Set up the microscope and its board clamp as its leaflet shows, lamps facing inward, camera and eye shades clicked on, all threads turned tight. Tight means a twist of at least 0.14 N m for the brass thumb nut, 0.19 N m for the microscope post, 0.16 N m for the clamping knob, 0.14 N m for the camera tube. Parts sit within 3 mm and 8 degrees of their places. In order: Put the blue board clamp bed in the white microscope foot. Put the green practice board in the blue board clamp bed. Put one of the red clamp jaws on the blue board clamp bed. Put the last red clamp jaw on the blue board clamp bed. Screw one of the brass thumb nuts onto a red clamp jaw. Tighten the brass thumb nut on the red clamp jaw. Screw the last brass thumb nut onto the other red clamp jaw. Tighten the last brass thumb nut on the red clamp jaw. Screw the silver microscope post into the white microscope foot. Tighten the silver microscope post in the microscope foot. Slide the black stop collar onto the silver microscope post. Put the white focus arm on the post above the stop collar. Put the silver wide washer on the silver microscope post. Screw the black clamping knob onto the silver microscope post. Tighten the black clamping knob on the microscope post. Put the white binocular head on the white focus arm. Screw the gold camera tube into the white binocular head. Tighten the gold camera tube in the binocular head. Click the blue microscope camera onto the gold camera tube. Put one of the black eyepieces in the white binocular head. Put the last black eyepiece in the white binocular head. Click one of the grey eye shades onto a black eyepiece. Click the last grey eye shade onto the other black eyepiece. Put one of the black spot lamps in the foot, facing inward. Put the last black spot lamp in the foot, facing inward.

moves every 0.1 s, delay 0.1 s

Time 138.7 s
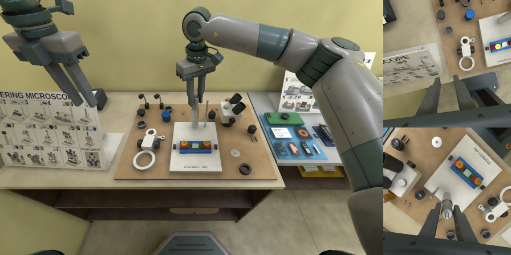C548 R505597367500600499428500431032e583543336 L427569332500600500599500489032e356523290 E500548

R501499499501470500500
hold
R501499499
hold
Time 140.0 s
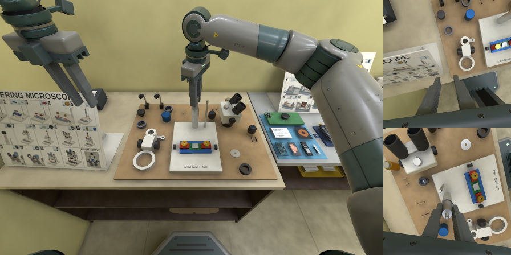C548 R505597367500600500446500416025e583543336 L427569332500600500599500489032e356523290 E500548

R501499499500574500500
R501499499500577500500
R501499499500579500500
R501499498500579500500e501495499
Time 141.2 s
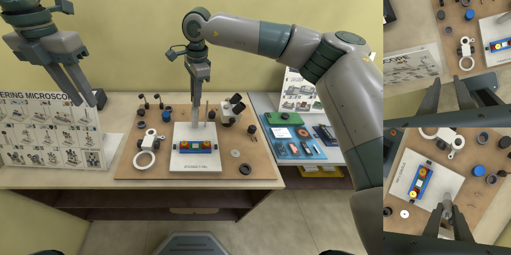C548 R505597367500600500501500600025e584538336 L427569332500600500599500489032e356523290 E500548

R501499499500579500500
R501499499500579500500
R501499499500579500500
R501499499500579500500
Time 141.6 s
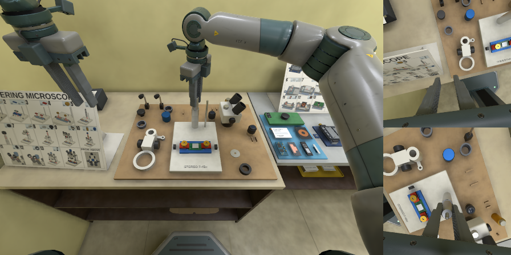C548 R505598367500600500568500573025e584536335 L427569332500600500599500489032e356523290 E500548

R501499499500579500500e500490498
R501499499500579500500
R501499499500579500500
R501499499500579500500
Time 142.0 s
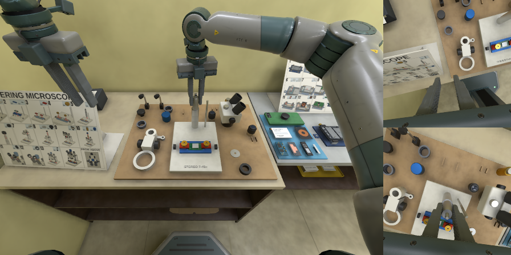C548 R505598367500600500600500497025e584533335 L427569332500600500599500489032e356523290 E500548

R501499499500579500500
R501499499500579500500
R501499499500579500500
R501499499500579500500
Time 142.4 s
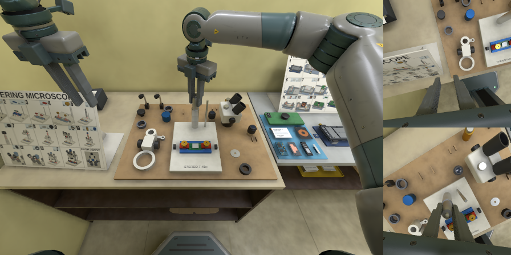C548 R505598367500600500564500423025e584530334 L427569332500600500599500489032e356523290 E500548

R501499499500575500500
R501499499500556500500
hold
R501499499500514500500
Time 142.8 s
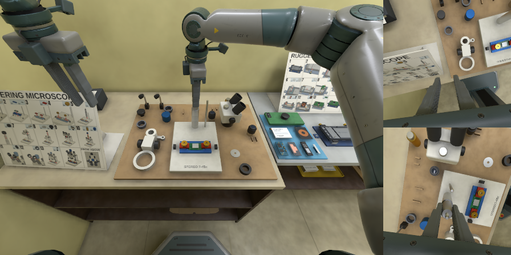C548 R505598367500600500495500400025e583527334 L427569332500600500599500489032e356523290 E500548

hold
hold
hold
R501499499500500500510
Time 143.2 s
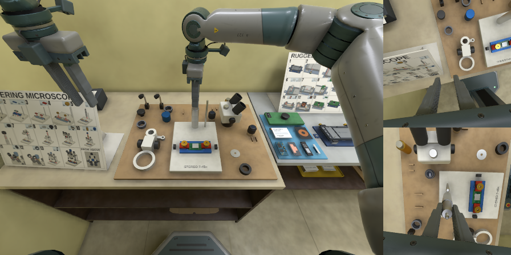C548 R505598367500600500488500401025e583527333 L427569332500600500599500489032e356523290 E500548

R501499499500500500507
hold
hold
R501499498500496500500
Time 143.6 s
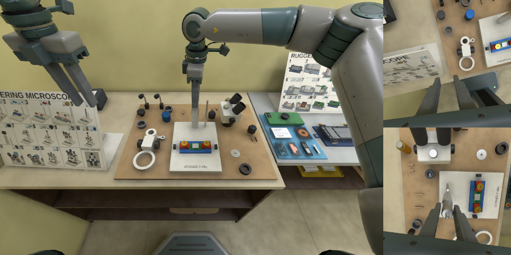C548 R505598368500600500488500401032e583527333 L427569332500600500599500489032e356523290 E500548

R501499498500478500500
R501499498500457500500e500505501
R501499499500439500500
R501499499500431500500
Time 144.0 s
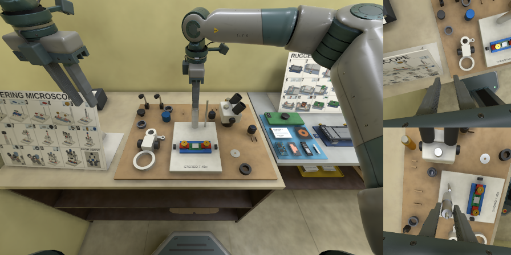C548 R505598367500600500513500401032e583528334 L427569332500600500599500489032e356523290 E500548

R501499499500428500500
R501499499500427501500
R501499499500427501500
R501500499500427500500
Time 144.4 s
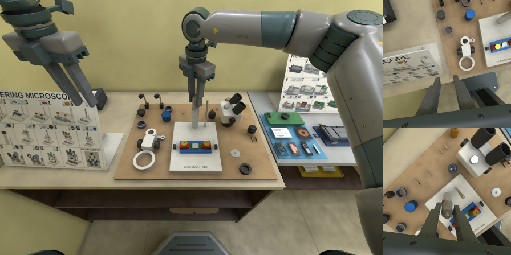C548 R505597367500600500579500438032e584531334 L427569332500600500599500489032e356523290 E500548

R501499499501426500500
R501499499501426500500
R501499499500426500500
R501499499500427500500
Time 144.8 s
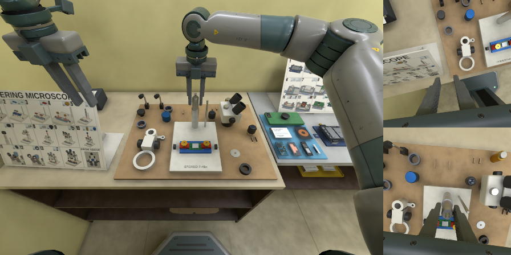C548 R505597367500600500599500513032e584535335 L427569332500600500599500489032e356523290 E500548

R501499499500427500500
R501499499500427500500
R501500499500426500500e499506501
R501499499500426501500
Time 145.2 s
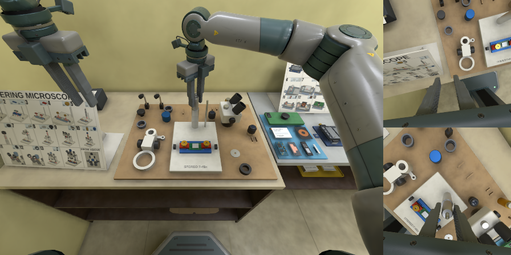C548 R505598367500600500553500585032e584537335 L427569332500600500599500489032e356523290 E500548

R501499499500426501500
R501499499500427500500
R501499499500427500500
R501499499500427500500
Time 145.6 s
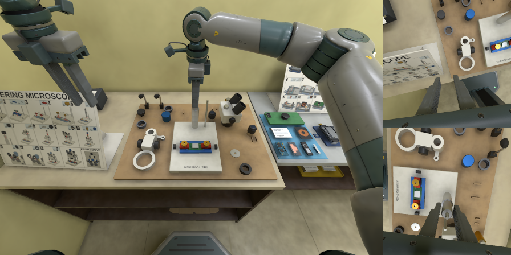C548 R505597367500600500486500599032e584539336 L427569332500600500599500489032e356523290 E500548

R501499499500427500500
R501499499500427500500
R501499499501426500500
R501499499500426500500
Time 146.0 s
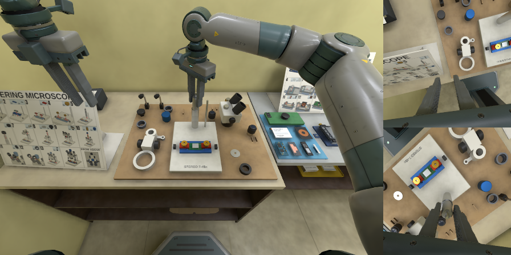C548 R505597367500600500420500560032e583541336 L427569332500600500599500489032e356523290 E500548

R501499498500426500500
R501500498500427500500
R501500499500427500500
R501499499500427500500e497502501
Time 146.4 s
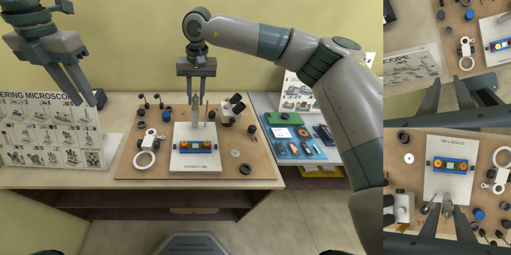C548 R505597367500600500401500485032e583543336 L427569332500600500599500489032e356523290 E500548

R501499499500426500500
R501499499501430500500
R501499499501448500500
hold
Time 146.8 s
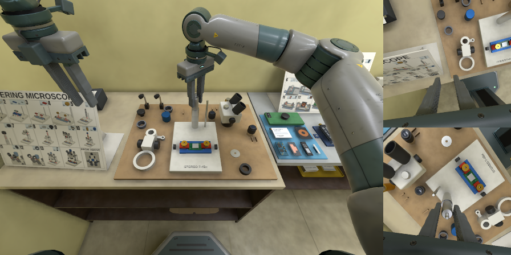C548 R505598367500600500445500416032e583544336 L427569332500600500599500489032e356523290 E500548

hold
R501499499500496500500
hold
hold
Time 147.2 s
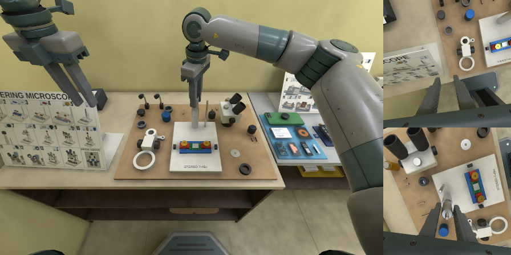C548 R505598367500600500455500411032e583544336 L427569332500600500599500489032e356523290 E500548

hold
R500499499500500500482
hold
hold
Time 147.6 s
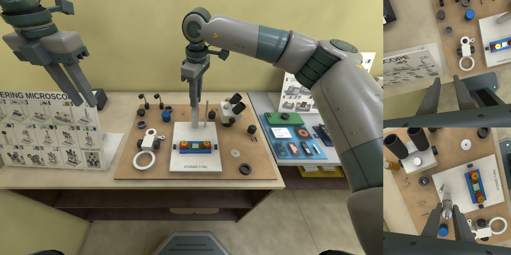C548 R505598367500600500455500411025e583544336 L427569332500600500599500489032e356523290 E500548

hold
R501499499500504501500
R501499499500524501500
R501499499500547500500
R501499499500565500500
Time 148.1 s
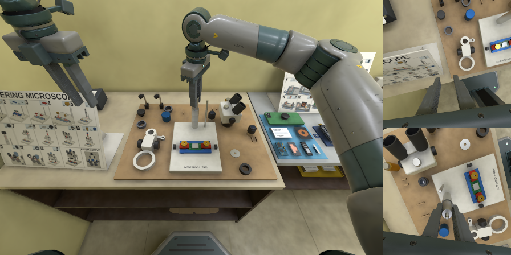C548 R505598367500600500445500416025e583543336 L427569332500600500599500489032e356523290 E500548

R501499499500574500500
R501499499500577500500
R501499499500578500500
R501499499500578500500
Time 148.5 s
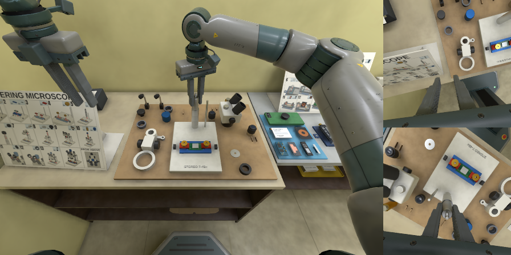C548 R505598367500600500402500479025e583543336 L427569332500600500599500489032e356523290 E500548

R501499499500579500500e501495499
R501499499500579500500
R501499499500579500500
R501499499500578500500
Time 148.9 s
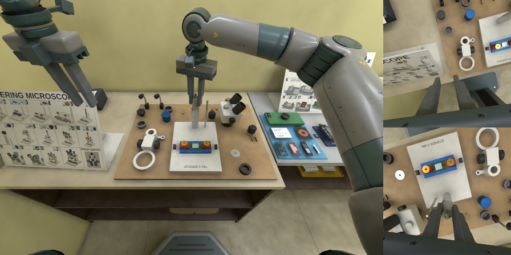C548 R505598367500600500419500559025e583541336 L427569332500600500599500489032e356523290 E500548

R501499499500578500500
R501499499500579500500e500493499
R501499499500579500500
R501499499500579500500
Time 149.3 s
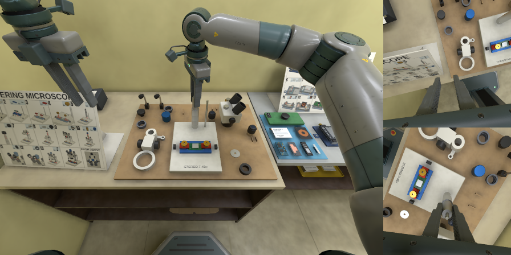C548 R505598367500600500491500600025e584539336 L427569332500600500599500489032e356523290 E500548

R501499499500578500500
R501499499500578500500
R501499499500579500500
R501499498500579500500
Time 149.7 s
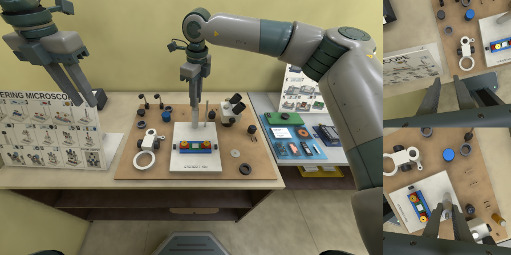C548 R505598367500600500568500573025e584537335 L427569332500600500599500489032e356523290 E500548

R501499498500579500500e498491499
R501499498500578500500
R501499498500578500500
R501499499500579500500
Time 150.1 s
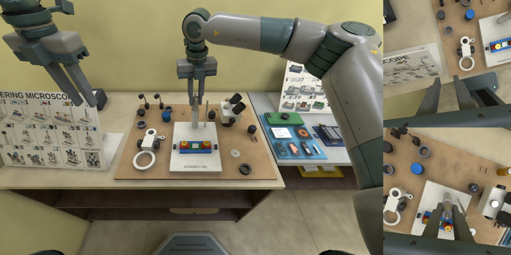C548 R505598367500600500599500487025e584533335 L427569332500600500599500489032e356523290 E500548

R501499499500579500500
R501499499500579500500
R501499499500578500500
R501499499500578500500e497488498
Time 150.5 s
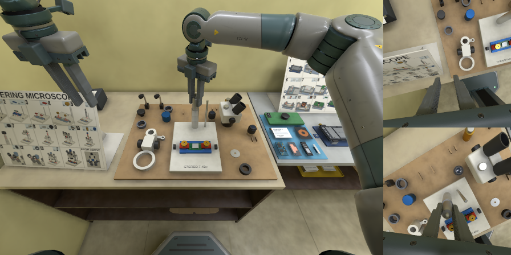C548 R505598367500600500556500417025e584531334 L427569332500600500599500489032e356523290 E500548

R501499499500575500500
R501499499500555500500
R501499499500533500500
hold
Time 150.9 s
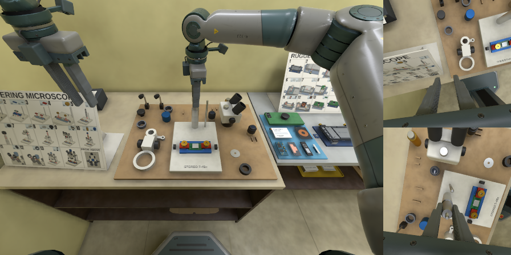C548 R505598368500600500496500400025e583527334 L427569332500600500599500489032e356523290 E500548

hold
hold
hold
R501499499500500500510
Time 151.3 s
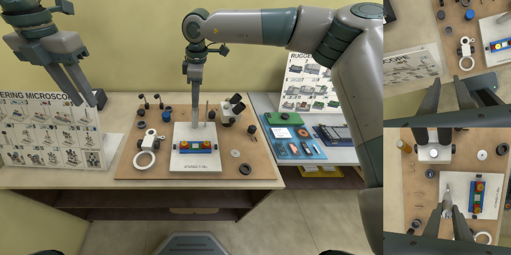C548 R505598367500600500489500401025e583527334 L427569332500600500599500489032e356523290 E500548

R501499499500496500507
R501499498500478500500
R501499498500457501500
R501499498500439501500
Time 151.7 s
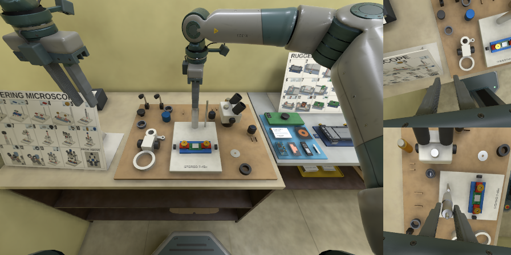C548 R505598367500600500507500400032e583528334 L427569332500600500599500489032e356523290 E500548

R501499499500431500500
R501499499500428500500
R500500499500427500500
R501500499500427500500
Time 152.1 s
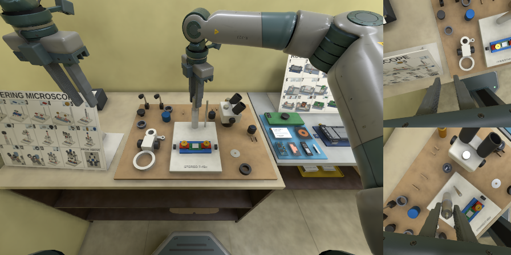C548 R505598367500600499573500432032e584532334 L427569332500600500599500489032e356523290 E500548

R501499499501427500500
R501499499501427501500
R501499499501427501500
R501499499500427500500
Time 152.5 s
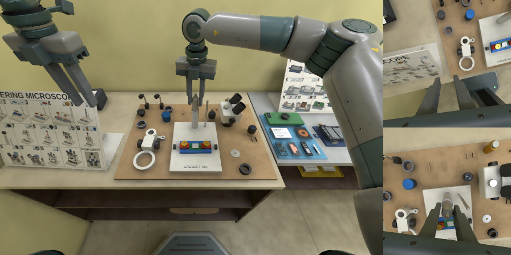C548 R505598367500600500600500504032e584535335 L427569332500600500599500489032e356523290 E500548

R501499499500427500500e499506501
R501499499500427500500
R501499499500427500500
R501499499500426500500
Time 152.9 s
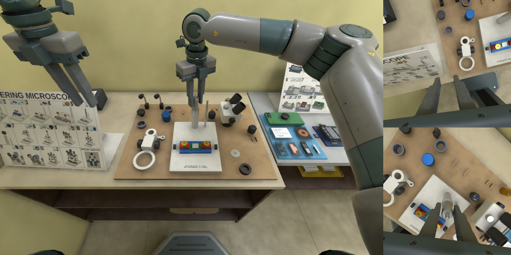C548 R505598367500600500575500566032e584537335 L427569332500600500599500489032e356523290 E500548

R501499499500426500500
R501499499500426501500
R501499499500427501500
R501500499500427500500
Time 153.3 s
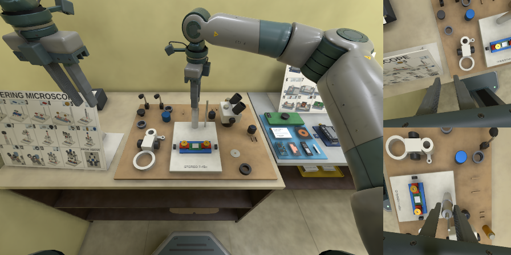C548 R505598367500600500495500600032e584539336 L427569332500600500599500489032e356523290 E500548

R501500499501427500500
R501499499501427500500
R501499499501427500500
R501499499500427500500
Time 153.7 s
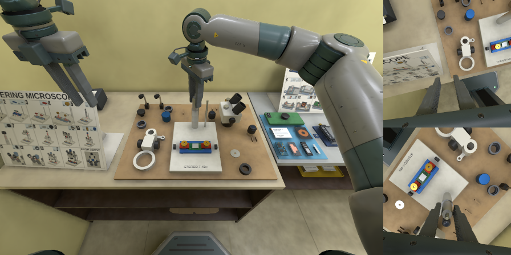C548 R505598367500600500433500574032e584541336 L427569332500600500599500489032e356523290 E500548

R501499499500427500500
R501499499500427500500
R501499499500427500500
R501499498500426500500e497503501
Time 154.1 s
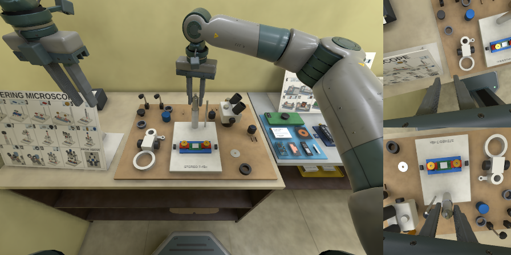C548 R505598367500600500400500505032e584543336 L427569332500600500599500489032e356523290 E500548

R501499499500426500500
R501499499501427500500
R501499499501431500500
R501499499501449500500
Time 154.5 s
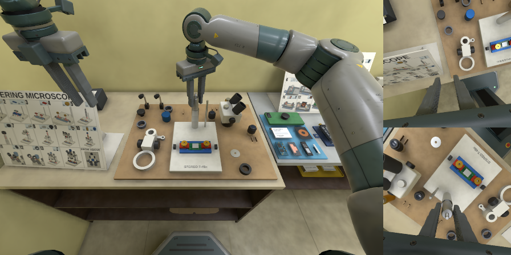C548 R505598367500600500426500432032e583544336 L427569332500600500599500489032e356523290 E500548

R501499499500470500500
hold
hold
hold
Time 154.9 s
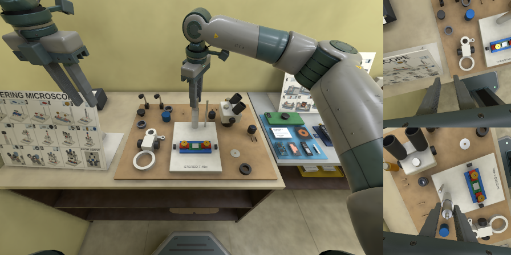C548 R505598367500600500454500411032e583544336 L427569332500600500599500489032e356523290 E500548

hold
R501499499500500500482
hold
hold
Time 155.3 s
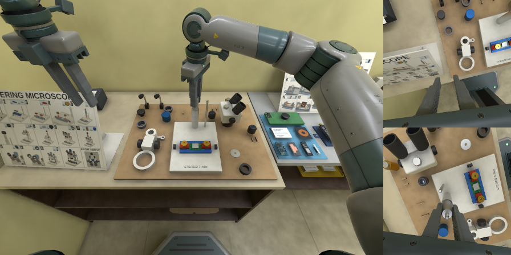C548 R505598367500600500455500411025e583544336 L427569332500600500599500489032e356523290 E500548

hold
R501499498500504500500
R501499498500523500500
R501499499500546500500
R501499499500565500500
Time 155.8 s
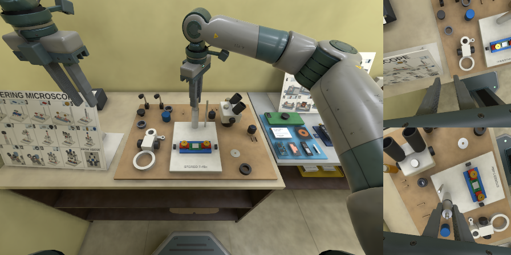C548 R505598367500600500432500426025e583544336 L427569332500600500599500489032e356523290 E500548

R501499499500574500500
R501499499500577500500e498493500
R501499498500578500500
R501500498500578500500
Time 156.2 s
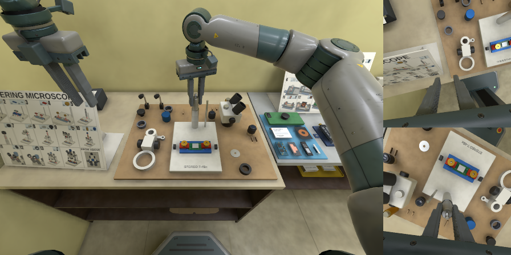C548 R505598367500600500401500489025e583542336 L427569332500600500599500489032e356523290 E500548

R501500498500578500500
R501499498500578500500
R501499498500579500500
R501499499500579500500
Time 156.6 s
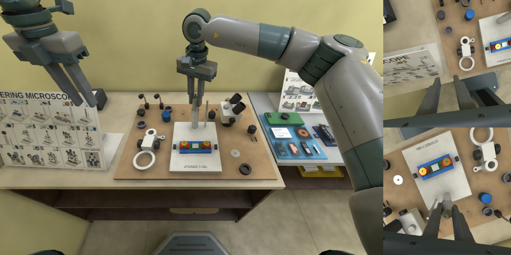C548 R505598367500600500433500574025e584541336 L427569332500600500599500489032e356523290 E500548

R501499499499579500500
R501499499500579500500
R501499498500578500500
R501499498500578500500
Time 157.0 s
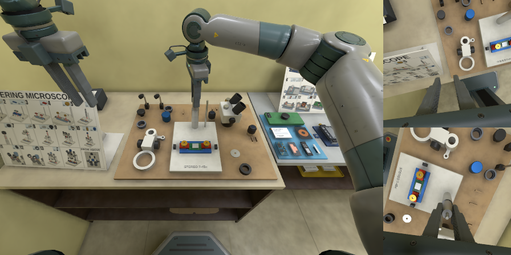C548 R505598367500600500501500600025e584539336 L427569332500600500599500489032e356523290 E500548

R501499499500578500500e499492499
R501499499500579500500
R501500499500579501500
R501499499500579500500
